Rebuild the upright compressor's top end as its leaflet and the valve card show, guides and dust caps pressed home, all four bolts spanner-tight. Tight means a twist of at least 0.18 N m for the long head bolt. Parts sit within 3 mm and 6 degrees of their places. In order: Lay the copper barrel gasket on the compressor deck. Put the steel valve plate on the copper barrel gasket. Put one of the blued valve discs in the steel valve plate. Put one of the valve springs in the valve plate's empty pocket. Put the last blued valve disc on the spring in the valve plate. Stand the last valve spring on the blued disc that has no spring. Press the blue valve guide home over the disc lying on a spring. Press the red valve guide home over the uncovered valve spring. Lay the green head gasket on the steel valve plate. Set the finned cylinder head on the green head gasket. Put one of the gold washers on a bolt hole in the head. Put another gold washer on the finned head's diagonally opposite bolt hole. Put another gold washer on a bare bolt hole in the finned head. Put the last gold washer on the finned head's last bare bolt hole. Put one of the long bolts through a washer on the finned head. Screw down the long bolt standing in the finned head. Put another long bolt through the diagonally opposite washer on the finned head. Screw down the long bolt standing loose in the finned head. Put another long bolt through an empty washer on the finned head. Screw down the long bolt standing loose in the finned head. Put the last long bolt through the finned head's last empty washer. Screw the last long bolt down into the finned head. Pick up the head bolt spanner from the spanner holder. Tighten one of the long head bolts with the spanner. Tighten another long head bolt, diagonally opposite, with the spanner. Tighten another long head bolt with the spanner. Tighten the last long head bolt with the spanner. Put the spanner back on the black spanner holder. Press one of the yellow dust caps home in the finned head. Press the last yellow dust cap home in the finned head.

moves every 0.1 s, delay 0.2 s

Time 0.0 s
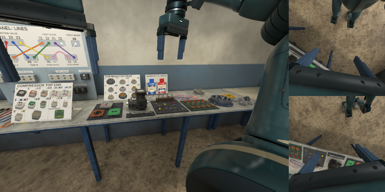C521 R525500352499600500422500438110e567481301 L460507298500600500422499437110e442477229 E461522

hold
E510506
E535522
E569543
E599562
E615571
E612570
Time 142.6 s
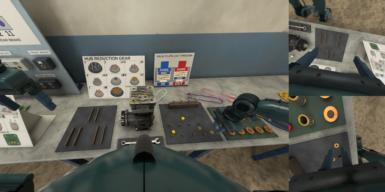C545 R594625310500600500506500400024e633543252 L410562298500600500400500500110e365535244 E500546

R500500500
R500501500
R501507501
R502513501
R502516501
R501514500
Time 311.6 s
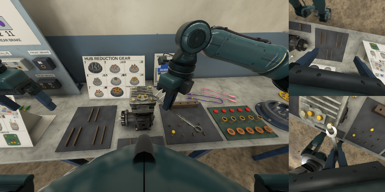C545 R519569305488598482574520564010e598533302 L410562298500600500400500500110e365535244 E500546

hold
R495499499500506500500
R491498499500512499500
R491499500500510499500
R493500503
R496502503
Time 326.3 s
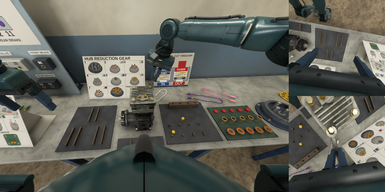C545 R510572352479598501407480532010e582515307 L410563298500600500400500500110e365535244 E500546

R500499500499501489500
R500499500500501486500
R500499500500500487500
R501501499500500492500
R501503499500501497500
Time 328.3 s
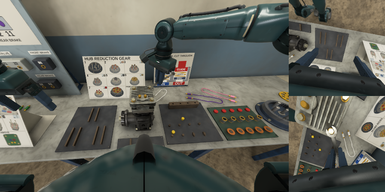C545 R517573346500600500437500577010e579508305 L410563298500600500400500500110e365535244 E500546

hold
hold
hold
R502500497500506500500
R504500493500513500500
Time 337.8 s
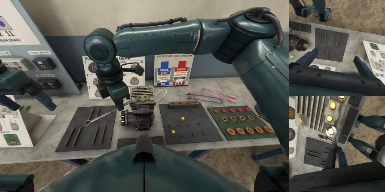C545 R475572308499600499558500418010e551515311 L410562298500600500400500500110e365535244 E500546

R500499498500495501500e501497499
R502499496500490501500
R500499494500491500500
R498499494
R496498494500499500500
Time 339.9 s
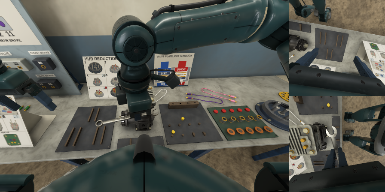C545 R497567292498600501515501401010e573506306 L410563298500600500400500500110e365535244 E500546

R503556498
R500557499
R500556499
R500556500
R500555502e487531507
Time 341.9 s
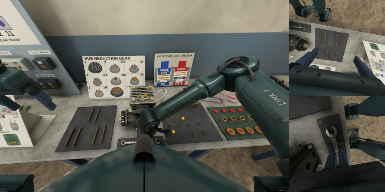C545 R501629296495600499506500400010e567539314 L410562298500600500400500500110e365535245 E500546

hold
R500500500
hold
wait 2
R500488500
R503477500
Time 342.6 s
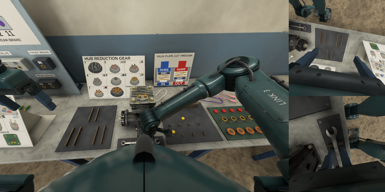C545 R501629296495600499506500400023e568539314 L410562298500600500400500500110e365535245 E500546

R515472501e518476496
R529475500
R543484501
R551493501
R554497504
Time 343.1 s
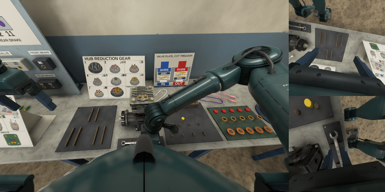C545 R507619296495600500506500400023e575531312 L410563298500600500400500500110e365535244 E500546

R553498509e552490470
R548498520500500499500e545498469
R542497531500500498500e539504471
R538497539
R534497543500500498500
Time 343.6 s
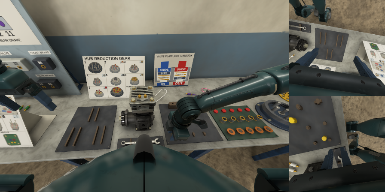C545 R536616303495600500506500400023e607528295 L410563298500600500400500500110e365535244 E500546

R533497544501500497500
R532499543501500497500
R529509539
R523519532
R514525518500499499500e497517505
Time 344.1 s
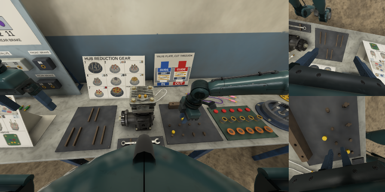C545 R554615325499600500506500400023e613529290 L410562298500600500400500500110e365535244 E500546

R505524506e498517504
R500515500501500499500
R499505500
hold
R500500500
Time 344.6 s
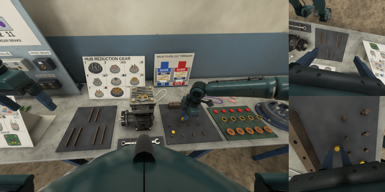C545 R559626331500600500506500400023e612535292 L410563299500600500400500500110e365535244 E500546

R500501500
R500506500
R499511500
R499513500
R500512499
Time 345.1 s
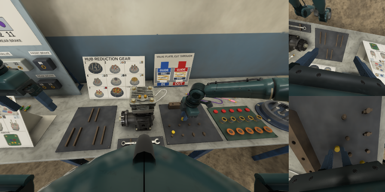C545 R559628331500600500506500400023e611536292 L410563298500600500400500500110e365535244 E500546

R500507499
R500503500
hold
hold
R500499500500500500477
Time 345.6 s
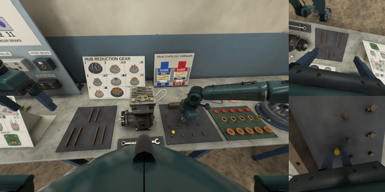C545 R558632331500600500506500400023e610538293 L410563298500600500400500500110e365535244 E500546

hold
R500500500
hold
hold
hold
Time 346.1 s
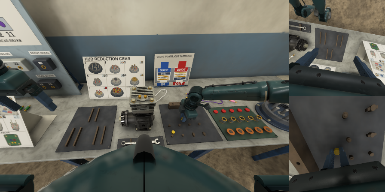C545 R558632331500600500506500400016e610538293 L410563298500600500400500500110e365535244 E500546

R500488500
R500475500
R497462500
R493456499e503478495
R487452498
R481451497
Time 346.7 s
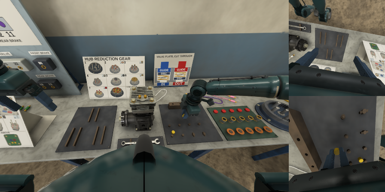C545 R557617331500600501506501400016e613532290 L410563298500600500400500500110e365535244 E500546

R477450496
R475450496e489476505
R474451496e486475506
R474451496e486476505
R475451496e485477505
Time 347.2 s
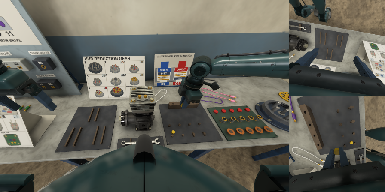C545 R547593329500600501506501400016e610522291 L410563298500600500400500500110e365535244 E500546

R474451496e483476505
R469454495e478476507
R464460494e473478509
R457470493e466480513
R451480492e460484516
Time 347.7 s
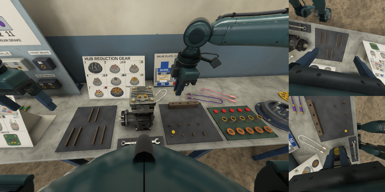C545 R530566326500600500506500400016e598506295 L410563298500600500400500500110e365535244 E500546

R446490492e456488517
R445497491e454491515
R447502491e454494513
R452505492e458498511
R469512495e472503508
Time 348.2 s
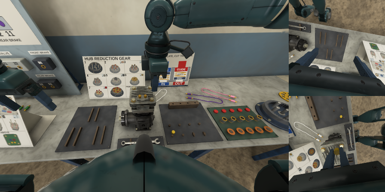C545 R502561321500600500506500400016e575500303 L410563298500600500400500500110e365535244 E500546

R486516498
R497512500
R500505500
hold
hold
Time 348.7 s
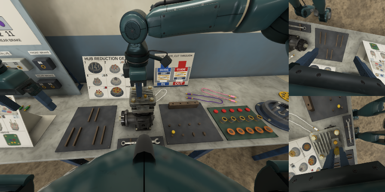C545 R494566320500600500506500400016e567502305 L410563298500600500400500500110e365535244 E500546

R501502500
R502505499
R502507499
R501508499
R500508500
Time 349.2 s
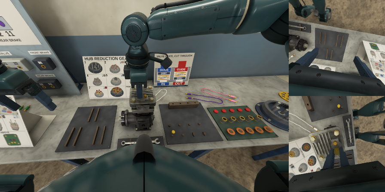C545 R494568320500600500506500400016e568503306 L410563298500600500400500500110e365535244 E500546

R500508500
R500508500
R501510500
R501510500
hold
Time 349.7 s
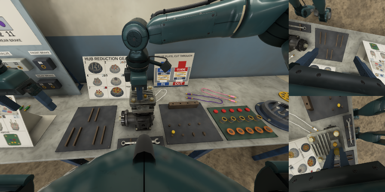C545 R494569320500600501506501400016e567504306 L410563299500600500400500500110e365535245 E500546

hold
R501504500
R501500500
R501499500
hold
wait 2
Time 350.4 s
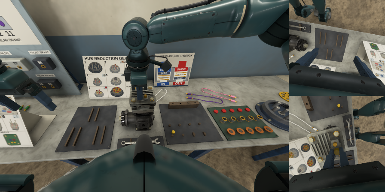C545 R494569320500600500506500400016e568504306 L410563298500600500400500500110e365535244 E500546

R501498500500500500510
R501498500500500500507
hold
hold
hold
hold
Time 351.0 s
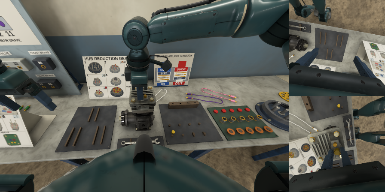C545 R494569320500600500506500400023e568504306 L410563298500600500400500500110e365535244 E500546

R501489499
R505480499500499500500e504489494
R521480496500495500500e520491491
R539488491500490500500e538497488
R550496489500487500500e548503486
R551501489500485500500e549507484
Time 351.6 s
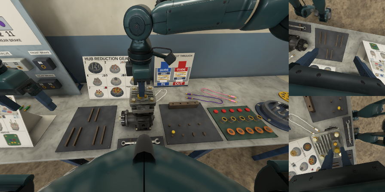C545 R500562318500600500511500401023e577501303 L410563298500600500400500500110e365535244 E500546

R549511489499484499500e547514484
R546522490499484499500e543519484
R536535492500484500500
R526544494500484500500
R518549495500485499500
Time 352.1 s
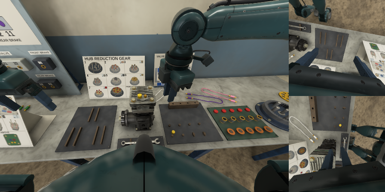C545 R523566313500600500535500406023e596506296 L410563298500600500400500500110e365535244 E500546

R514551496500486499500e509524502
R513552497500486500500e509523501
R513551497500486500500
R513551497500487500500
R511551497500488500500
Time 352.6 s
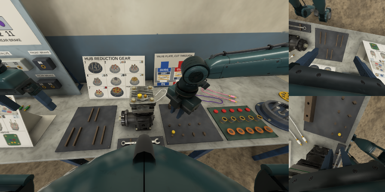C545 R534594311500600500561500421023e606522295 L410563298500600500400500500110e365535244 E500546

R509549498500490500500
R506546498500493500500e499521504
R503538499e496517505
R501528500e497514504
R500514500e498508502
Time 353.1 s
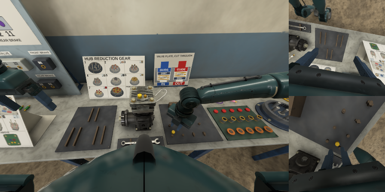C545 R539620310500600499575499433023e606535297 L410563298500600500400500500110e365535244 E500546

R500505500e499502501
Re501499500
hold
R500500500
R500505500
R500510499
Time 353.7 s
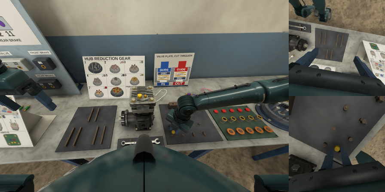C545 R539626310500600500575500433023e605537298 L410563298500600500400500500110e365535244 E500546

R500513499
R500512500
R500507500
hold
R500500500
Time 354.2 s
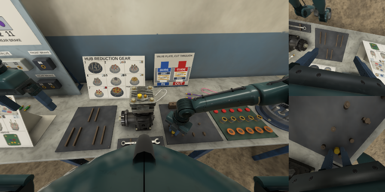C545 R539631310500600500575500433023e604540298 L410563298500600500400500500110e365535244 E500546

hold
R500500500500499500477
R500500500
hold
hold
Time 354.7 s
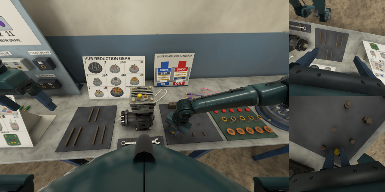C545 R539631310500600500575500434017e604540298 L410563298500600500400500500110e365535244 E500546

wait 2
R500489500
R500476500500501500500
R499464501500502500500
R497457501500503500500e505475495
R494451502500506500500e502472496
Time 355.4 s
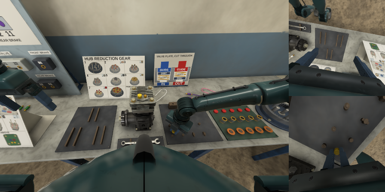C545 R539625310500600500574500433016e606536297 L410563298500600500400500500110e365535244 E500546

R492449502500510500500e500472496
R490448503500513500500
R488448503499514500500
R487447504499515500500
R488448504500515500500
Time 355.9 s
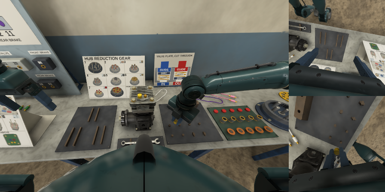C545 R535598311500600501563501422016e606521295 L410562298500600500400500500110e365535245 E500546

R488448504500514500500e490472498
R486449504500515500500e486471499
R478453506500516499500e478472504
R469460508500517500500e470476509
R459473511500517500500e460480514
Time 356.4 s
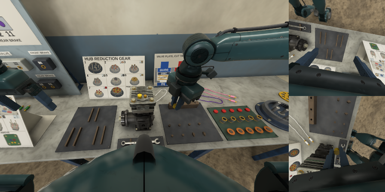C545 R528571313500600501539501408016e599508295 L410563299500600500400500500110e365535244 E500546

R452486513500516500500e453485517
R450497514500514500500e451490517
R454504513500512501500
R471512508500508501500
R488517504
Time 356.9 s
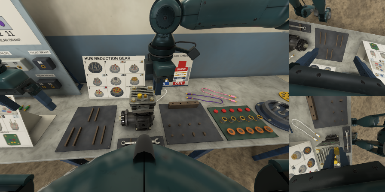C545 R508560318501600500514500401016e581500301 L410562298500600500400500500110e365535245 E500546

R498512502501501501500
R500505500
hold
hold
R500503500
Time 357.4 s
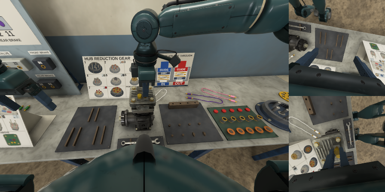C545 R500565320500600500506500400016e573502304 L410563298500600500400500500110e365535244 E500546

R501506500
R501508500
R500507500
R500507499
R500507499
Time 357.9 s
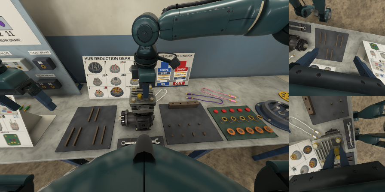C545 R500568320500600500506500400016e573504305 L410563298500600500400500500110e365535244 E500546

R500507500
R500508500
hold
hold
R500503499
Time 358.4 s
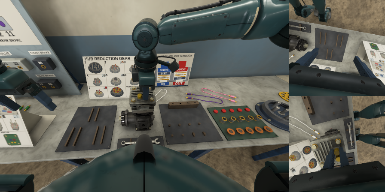C545 R500570320499600501506501400016e573505306 L410563299500600500400500500110e365535245 E500546

R500499499
Re499496498
hold
hold
hold
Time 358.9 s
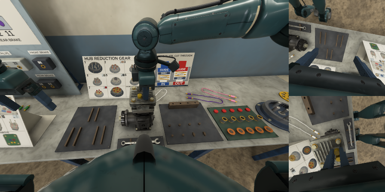C545 R500569320500600501506501400016e573503305 L410562298500600500400500500110e365535244 E500546

R500499499499500500510
R500499499500500500507
R500499500500500500500
hold
hold
hold
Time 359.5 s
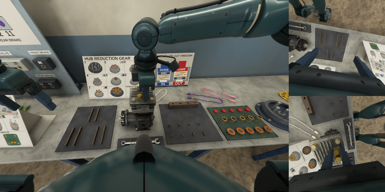C545 R500569320500600500506500400023e573503305 L410562298500600500400500500110e365535245 E500546

R500490500
R501478500500500500540
R508467497500500500540
R517463493500500500540
R530471487500500500540e529487483
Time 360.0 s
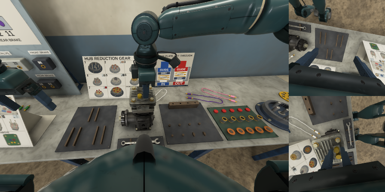C545 R500563320500600500506500400032e574501303 L410562298500600500400500500110e365535244 E500546

R540483482500500500540e539493480
R545491479500500500540e544499478
R546493479500500500540e544504476
R547494479499500499537e543506473
R547495479e542509471
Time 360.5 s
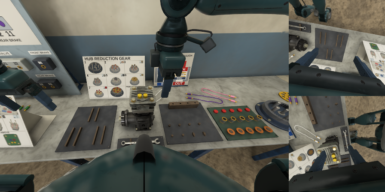C545 R516552313499600501506501400073e590498295 L410563298500600500400500500110e365535244 E500546

R546495479e541512469
R543495480e537514469
R535496484
R525498489
R513499494
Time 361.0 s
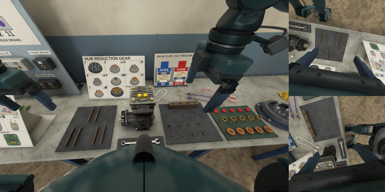C545 R542549301500600500506500400110e615504277 L410562298500600500400500500110e365535244 E500546

hold
hold
hold
hold
hold
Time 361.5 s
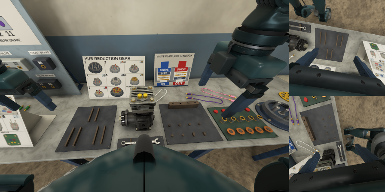C545 R547549299500600500506500400110e617506274 L410563298500600500400500500110e365535244 E500546

hold
hold
hold
hold
hold
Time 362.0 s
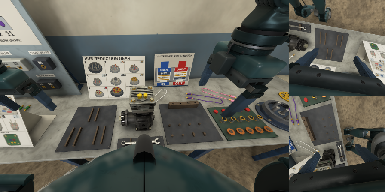C545 R547549299500600500506500400110e617506275 L410563298500600500400500500110e365535244 E500546

hold
hold
hold
hold
hold
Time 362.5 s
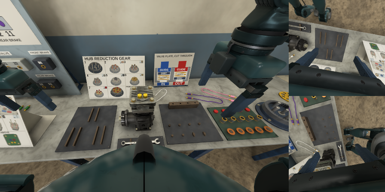C545 R547549299500600500506500400110e617506275 L410563298500600500400500500110e365535244 E500546

done
